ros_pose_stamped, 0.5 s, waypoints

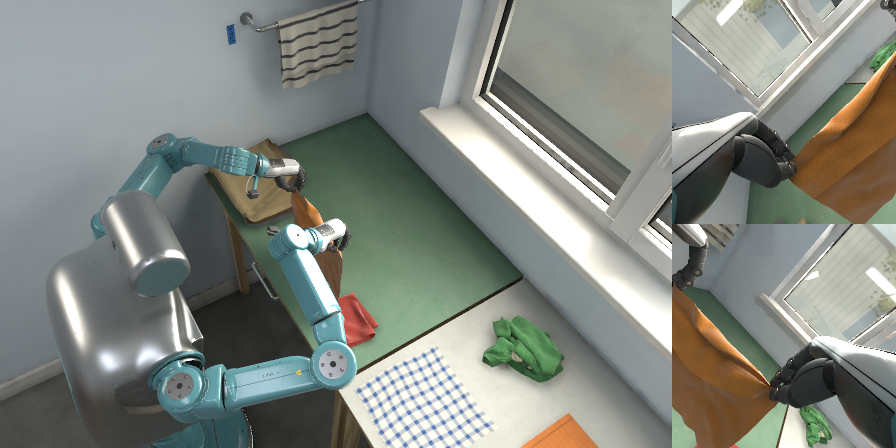R 558 -53 1101, 29 4 -96, 95 14 29, 0, tips 15 37 126, 23 50 126, 4 51 126. L 573 193 1078, 29 -3 -96, -95 10 -29, 0, tips 15 -40 123, 21 -54 125, 4 -53 124. Base. Camera 96 -736 2218, 35 52 -78, 85 -52 3
right_pose: {position: {x: 0.5580, y: -0.0526, z: 1.1006}, orientation: {x: 0.645, y: 0.749, z: 0.112, w: 0.098}}
right_gripper: {position: 0.0000}
right_thumb: {thumb_x: 0.0155, thumb_y: 0.0372, thumb_z: 0.1256}
right_index: {index_x: 0.0233, index_y: 0.0500, index_z: 0.1256}
right_middle: {middle_x: 0.0040, middle_y: 0.0510, middle_z: 0.1262}
left_pose: {position: {x: 0.5728, y: 0.1928, z: 1.0777}, orientation: {x: -0.662, y: 0.734, z: -0.110, w: 0.100}}
left_gripper: {position: 0.0000}
left_thumb: {thumb_x: 0.0154, thumb_y: -0.0401, thumb_z: 0.1230}
left_index: {index_x: 0.0206, index_y: -0.0543, index_z: 0.1246}
left_middle: {middle_x: 0.0042, middle_y: -0.0530, middle_z: 0.1239}
base: {forward: 0.0000, left: 0.0000, turn_left: 0.000}

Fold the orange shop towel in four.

right_pose: {position: {x: 0.5580, y: -0.0527, z: 1.1004}, orientation: {x: 0.648, y: 0.748, z: 0.107, w: 0.093}}
right_thumb: {thumb_x: 0.0168, thumb_y: 0.0553, thumb_z: 0.1196}
right_index: {index_x: 0.0203, index_y: 0.0387, index_z: 0.1207}
right_middle: {middle_x: 0.0044, middle_y: 0.0451, middle_z: 0.1233}
left_thumb: {thumb_x: 0.0163, thumb_y: -0.0446, thumb_z: 0.1213}
left_index: {index_x: 0.0207, index_y: -0.0504, index_z: 0.1233}
left_middle: {middle_x: 0.0043, middle_y: -0.0531, middle_z: 0.1238}
base: {forward: 0.0528, left: 0.0000, turn_left: -0.005}
